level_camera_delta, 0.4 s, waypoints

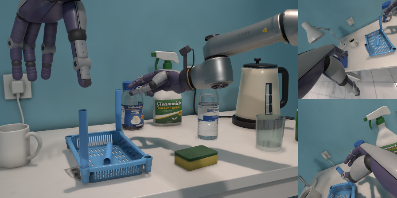R -46 144 925, -92 36 -13, -17 -7 98, 28, tips 16 29 137, 24 74 138, 5 74 138, -11 31 88. L -133 49 469, 0 100 0, 72 0 -69, 106, tips 17 12 136, 28 -115 137, 5 -116 138, -18 -116 134. Camera 310, 0 18 98, 100 1 0

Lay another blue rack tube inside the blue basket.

R499500502497501502499t500500500i500500500m500499500r500500500 L500500500
